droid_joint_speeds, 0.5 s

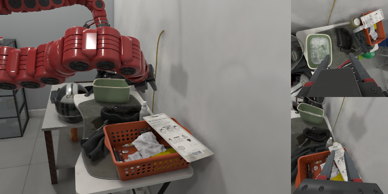R joints 53 10 -32 21 -2 -38 87, 688 -155 270, 48 63 -61, 88 -39 28, 29. L joints 85 29 -36 4 22 -34 -19, 622 324 297, 17 -40 -90, -22 -91 36, 62. Torso joints 720. Camera 459 -801 525, 30 87 -39, 95 -30 6

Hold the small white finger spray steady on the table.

[-0.43, -0.02, 0.04, 0.08, -0.28, 0.03, 0.35, 1.00, -0.11, -0.32, 0.00, 0.10, -0.59, -0.01, -0.50, 0.23, 0.003]
